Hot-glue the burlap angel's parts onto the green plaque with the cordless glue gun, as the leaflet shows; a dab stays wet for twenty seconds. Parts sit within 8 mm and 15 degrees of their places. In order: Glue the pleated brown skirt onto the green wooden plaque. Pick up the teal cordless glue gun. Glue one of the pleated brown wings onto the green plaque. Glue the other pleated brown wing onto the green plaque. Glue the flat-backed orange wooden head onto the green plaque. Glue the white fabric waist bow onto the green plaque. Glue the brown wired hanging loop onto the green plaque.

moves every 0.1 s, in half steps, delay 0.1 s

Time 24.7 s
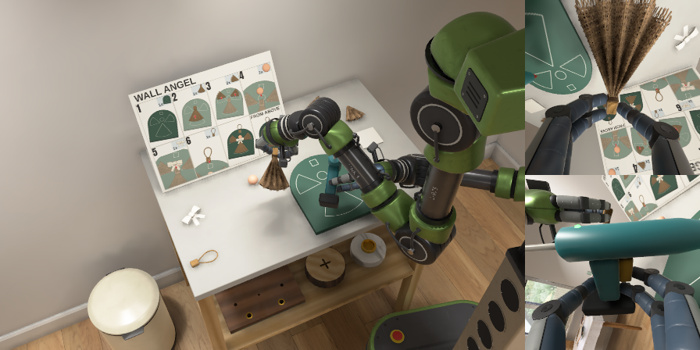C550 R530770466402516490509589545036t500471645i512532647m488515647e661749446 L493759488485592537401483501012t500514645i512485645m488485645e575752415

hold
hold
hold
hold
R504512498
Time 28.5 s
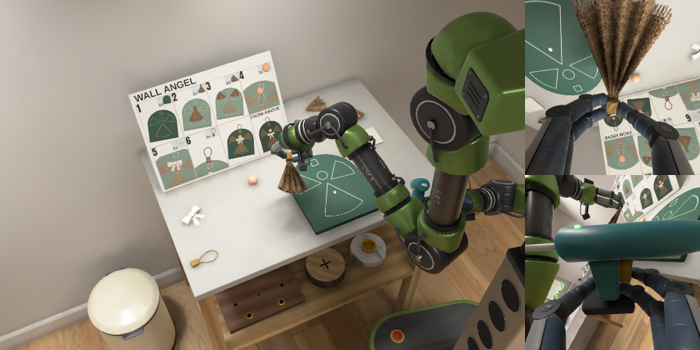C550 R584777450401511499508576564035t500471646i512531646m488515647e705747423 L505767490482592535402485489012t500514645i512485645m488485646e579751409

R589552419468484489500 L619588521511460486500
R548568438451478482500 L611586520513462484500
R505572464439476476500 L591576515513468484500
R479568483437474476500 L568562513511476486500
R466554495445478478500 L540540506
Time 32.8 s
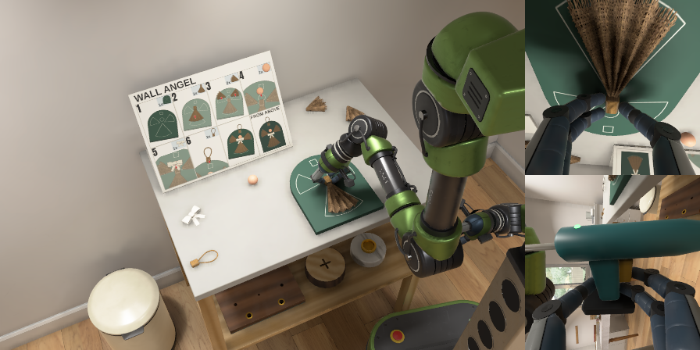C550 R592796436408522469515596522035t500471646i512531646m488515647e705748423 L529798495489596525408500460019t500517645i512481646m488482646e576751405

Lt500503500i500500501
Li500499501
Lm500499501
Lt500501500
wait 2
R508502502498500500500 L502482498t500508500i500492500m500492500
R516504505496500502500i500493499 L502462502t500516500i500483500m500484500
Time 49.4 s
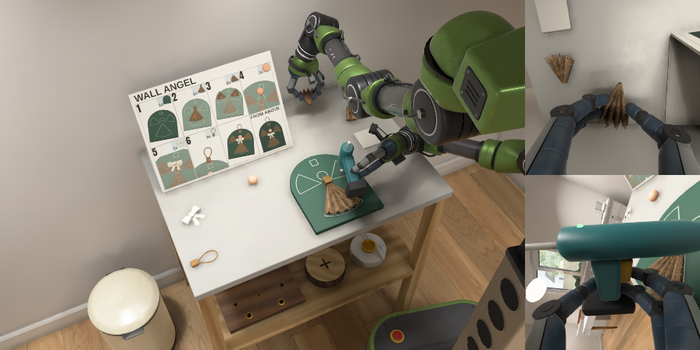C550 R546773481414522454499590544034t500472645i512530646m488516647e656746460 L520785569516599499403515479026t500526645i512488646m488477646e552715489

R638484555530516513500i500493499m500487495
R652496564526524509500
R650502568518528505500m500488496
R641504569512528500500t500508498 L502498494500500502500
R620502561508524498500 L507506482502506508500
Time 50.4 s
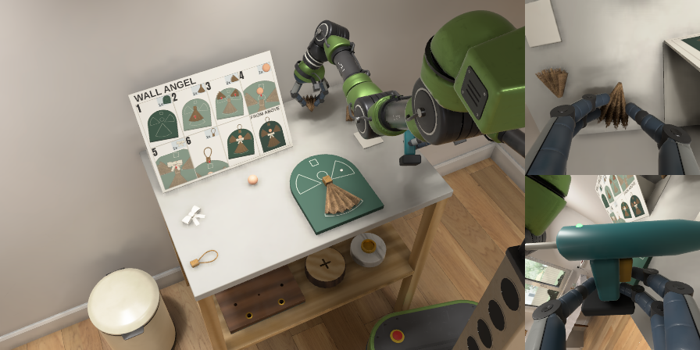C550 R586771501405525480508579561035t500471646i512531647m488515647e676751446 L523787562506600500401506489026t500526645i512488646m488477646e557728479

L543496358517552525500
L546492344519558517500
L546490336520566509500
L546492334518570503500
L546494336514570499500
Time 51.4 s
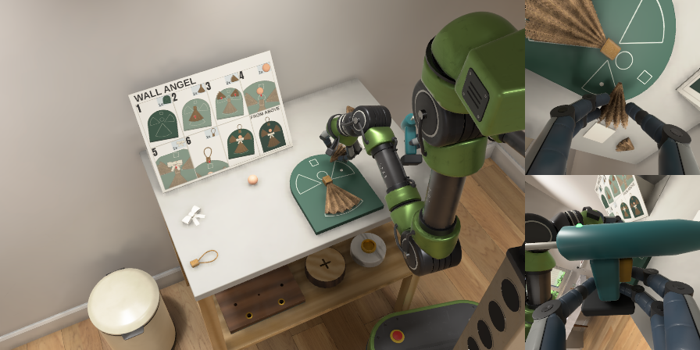C550 R587771501405526480509579561035t500471646i512531647m488515647e676751447 L539788508501598521420488559026t500526645i512488646m488477646e576751404

L504502488
hold
hold
hold
hold
hold
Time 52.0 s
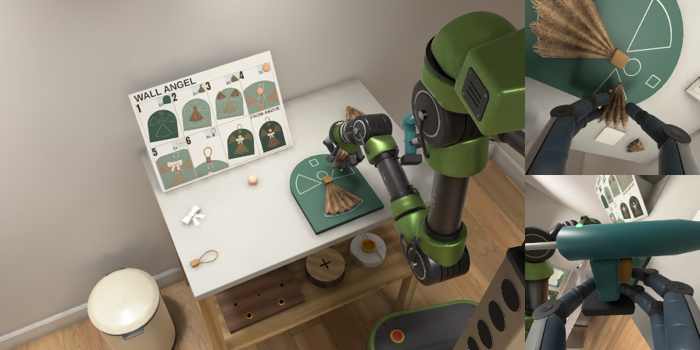C550 R587771502405526481509579561035t500471646i512531647m488515647e676751447 L540788504503598521423488563026t500526645i512488646m488477646e578750400

L500500498
hold
L498500498
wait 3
L502512500494500498500
L502526500488502496500
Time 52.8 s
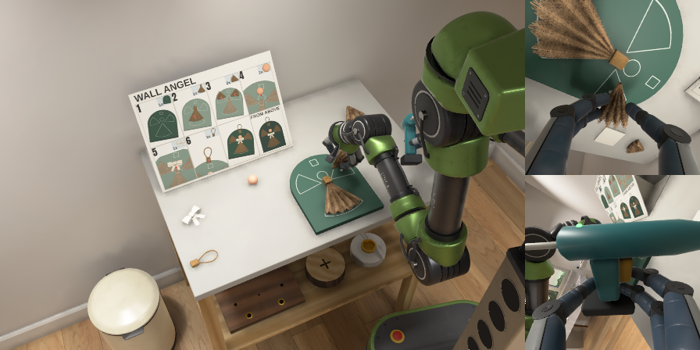C550 R587771502405526481509579561035t500471646i512531647m488515647e676751447 L540789504503598520423489563026t500526645i512488646m488477646e578750400

L502534502484502495500
L502536500482504493500
L502534500484502493500
L502530500486502495500
L502528500488502496500
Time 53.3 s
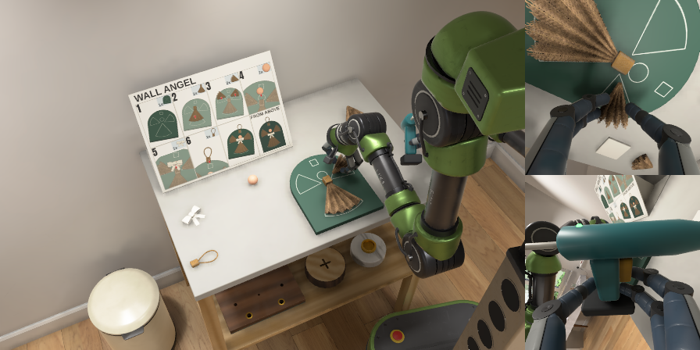C550 R587771502405526481509579561035t500471646i512531647m488515647e676751447 L540795504507599511424498565026t500526645i512488646m488477646e576751405

L502522500488502498500
hold
hold
L502502498
hold
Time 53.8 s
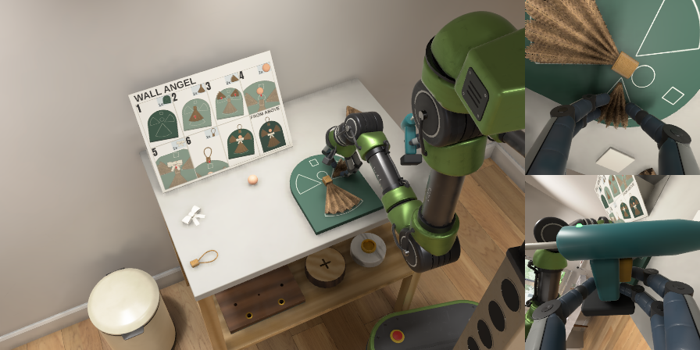C550 R587771502405526481509579561035t500471646i512531647m488515647e676751447 L540799504508600504425503566026t500526645i512488646m488477646e575751408

hold
Lt500497500i500504499m500502500
Lt500501500i500501500m500501500
Lt500501500i500498500m500498500
Lt500502500i500497500m500497500
Lt500503500i500496500m500495500
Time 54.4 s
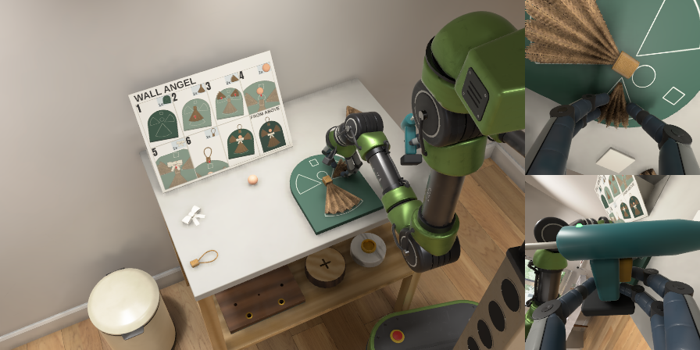C550 R587771502405526481509579561035t500471646i512531647m488515647e676751447 L540799504508600504425503566030t500528645i512486646m488476646e575751408

Lt500507500i500489500m500493500
Lt500505500i500484500m500496500
Lt500501500m500497500
hold
Lt500499500
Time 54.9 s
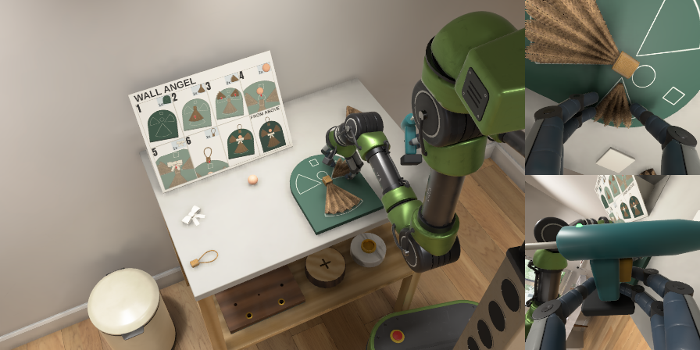C550 R587771502405526481509579561035t500471646i512531647m488515647e676751447 L540799504508600504425503566045t500533645i512471646m488470646e575751408

hold
hold
R520500497500508506500 L500482498t500508500i500492500m500492500
R538500497500514512500 L500464500
R562502496497524518500 L504444510504494498500i500493500
R576502495497528522500 L509436528506486498500
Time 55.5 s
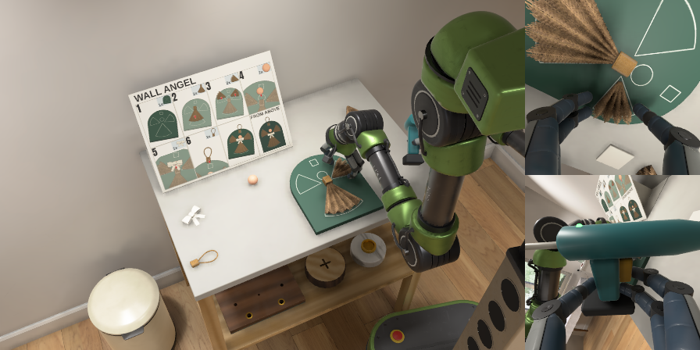C550 R590772502404522484509579560035t500471646i512531647m488515647e677752445 L540796505508600504425503566058t500538645i512463647m488463646e575751408

R574504495497528520500 L518444563512470498500
R562502494499524516500 L526460597518456499500
R540500498500516510500 L533480625520442499500
R520500499500510506500 L537494639520434499500
Ri500492498m500490497 L538504648516430499500
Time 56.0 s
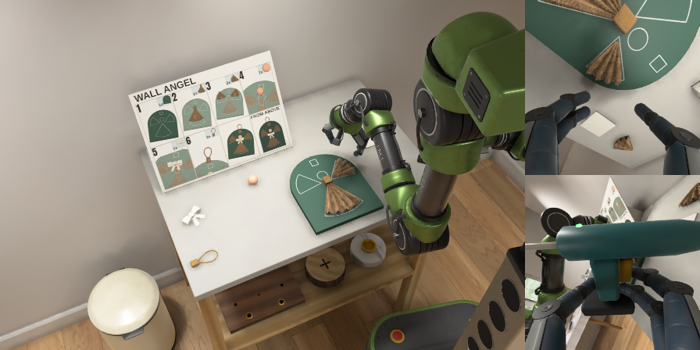C550 R602772501401512500509581558035t500471646i512531647m488515647e682752434 L544788520507599516411499545061t500540645i512461646m488462646e572752418

L538508648512428498500
L540510648508426496500
L541512644504426492500
L541512638504428488500
L537510626507434486500
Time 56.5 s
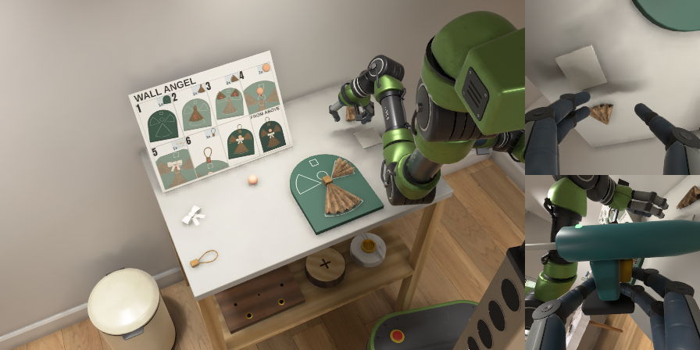C550 R602772502401511501510581557035t500471646i512531647m488515647e682752433 L552791549500597523400500498061t500540645i512461646m488462646e571747448

L530510601506444488500
L521510575506458490500
L512508543504474494500
hold
L502500506
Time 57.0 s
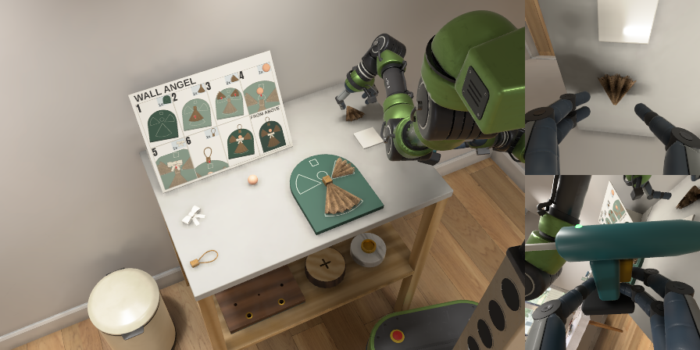C550 R602772502401511501509581557035t500471646i512531647m488515647e682752433 L556793567498597526406507467061t500540645i512461646m488462646e573735471

hold
hold
hold
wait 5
L500514498494500500500
L500530500486498497500
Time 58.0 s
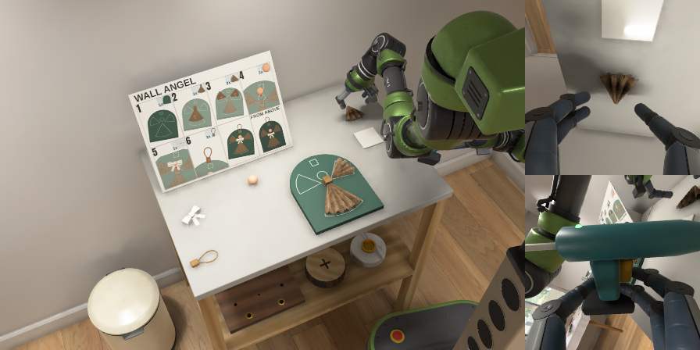C550 R602772502401511501509581557035t500471646i512531647m488515647e682752433 L557793567498596526406508466061t500540645i512461646m488462646e573735472

L500542500480498497500
L500544500478498497500
L500540498480500497500
L500534498482500497500
hold
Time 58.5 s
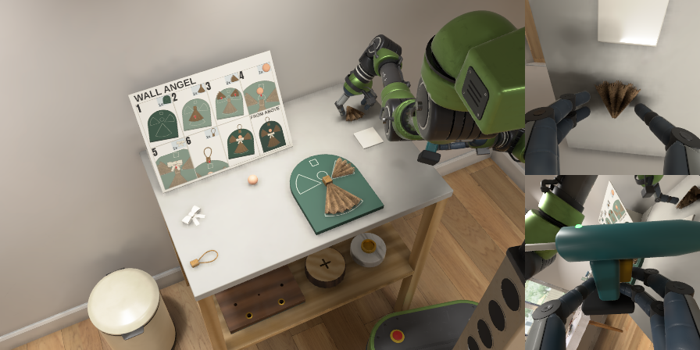C550 R602772502401511501509581557035t500471646i512531647m488515647e682752433 L557801568500599514407505464061t500540645i512461646m488462646e573728480

hold
L500502496
hold
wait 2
Lt500495500i500505500m500505500
hold
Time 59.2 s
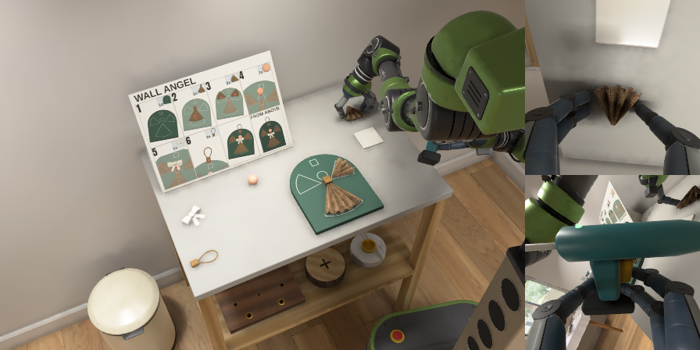C550 R602772502401511501509581557035t500471646i512531647m488515647e682752433 L557803567500599510407504464061t500540645i512461646m488462646e572724484

Lt500495500i500505500
Lt500495500i500505500m500504500
Lt500495500i500505500m500504500
Lt500495500i500505500m500504500
Lt500501500i500501500m500504500
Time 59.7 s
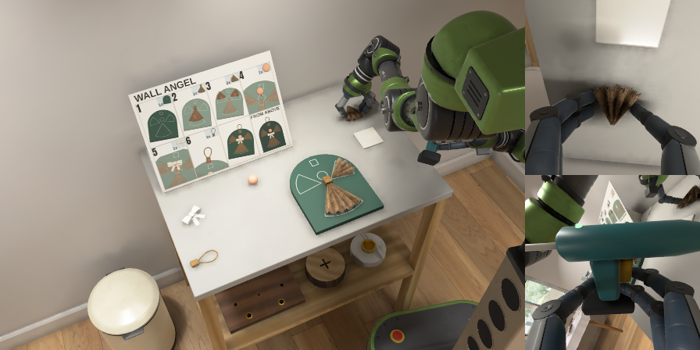C550 R602772502401511501509581557035t500471646i512531647m488515647e682752433 L557803567500599510407504464047t500532645i512468647m488468646e572724484

Lt500501500i500499500m500504501
Lm500504501
Lm500504500
Lm500505500
Lm500506500
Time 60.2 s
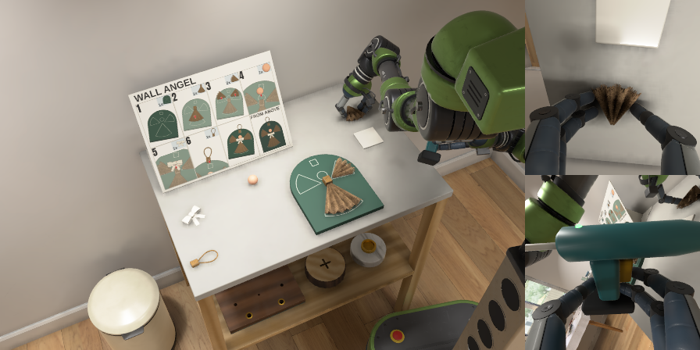C550 R602772502401511501509581557035t500471646i512531647m488515647e682752433 L557803567500599510407504464045t500533645i512467647m488474647e572724484

Lm500505500
Lm500505500
Lm500505500
Lm500505500
Lm500505500
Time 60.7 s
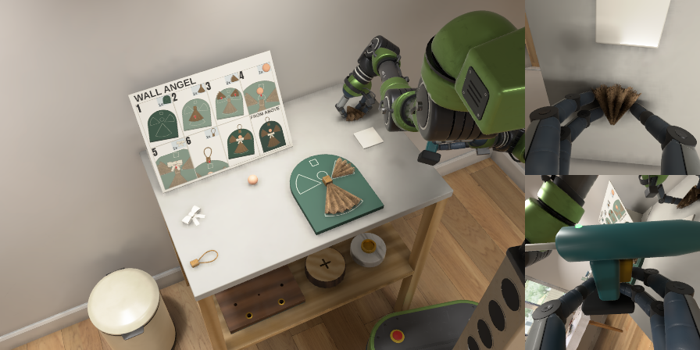C550 R602772502401511501509581557035t500471646i512531647m488515647e682752433 L557803567500599510407504464042t500533645i512467647m488481647e572724484

Lt500499500i500501500m500501500
Lt500495499i500504499m500503498
Lt500491499i500507499m500505498
Lt500491498m500506498
Lt500494499m500505499
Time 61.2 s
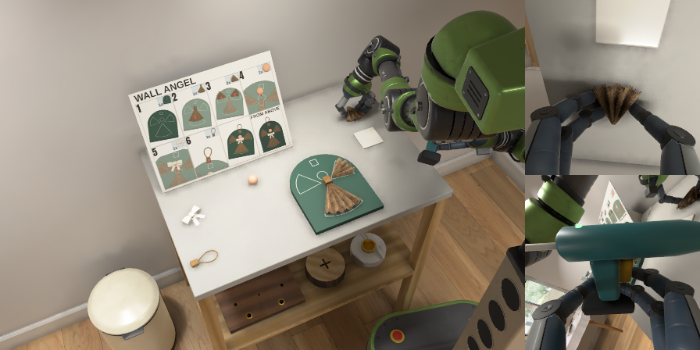C550 R602772502401511501509581557035t500471646i512531647m488515647e682752433 L557803567500599510407504464035t500529645i512470646m488485646e572724484

Lt500496499i500504499m500505499
Lt500497500i500504499m500505499
hold
Lt500496500i500504500
Lt500495499m500504499
L500486498i500504500m500505499
L500466498t500495499i500505499
L492446504498492496500m500506499
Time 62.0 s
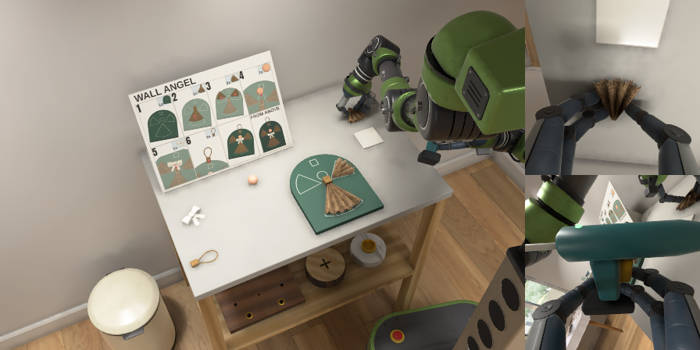C550 R602772502401511501509581557035t500471646i512531647m488515647e682752433 L557802567500599510407504464027t500526645i512474646m488488646e572725484

L477436515494480490500t500494499
R484496495500498500500 L461432525491470484500
R458496490498496500500 L449434532491462478500t500493499i500505499m500506498
R425492483496496498500m500489495 L445440528491464476500
R391490472494494498500 L451448522493468478500
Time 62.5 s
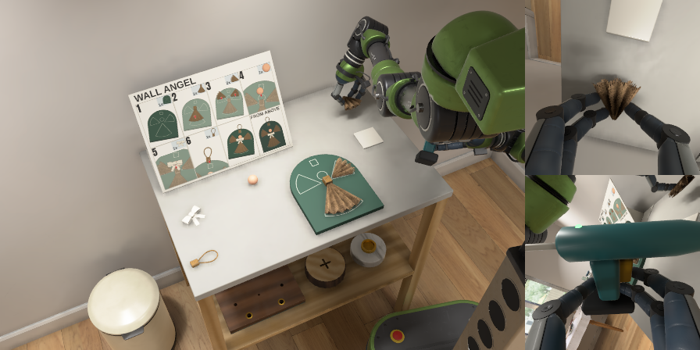C550 R599772501401511500509582557035t500471646i512531647m488515647e682752433 L551791571508599507414510450026t500525645i512475646m488489647e568717490

R367488461496494498500 L466462511495476482500t500493498i500506499m500507497
R354488450496492498500 L482476503
R348488446500494496500 Lt500492498
R346486444
R344486444502496496500 L500496496
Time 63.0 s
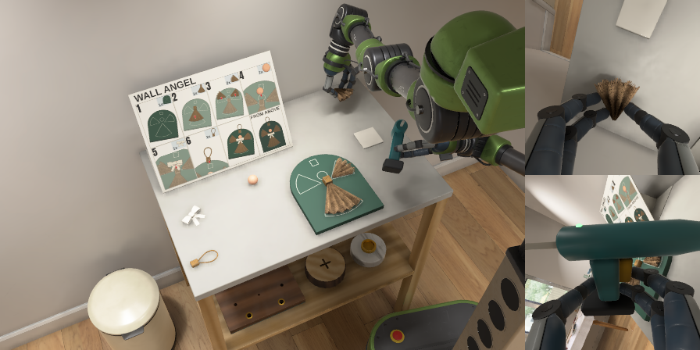C550 R573770494401513496508583555035t500471646i512531646m488515647e680752439 L546786574517598505423516439024t500524645i512476646m488489646e561704499

R344486444502498496500
R342486446
R342488448498500494500
R342488448492500492500
R342490448486502489500
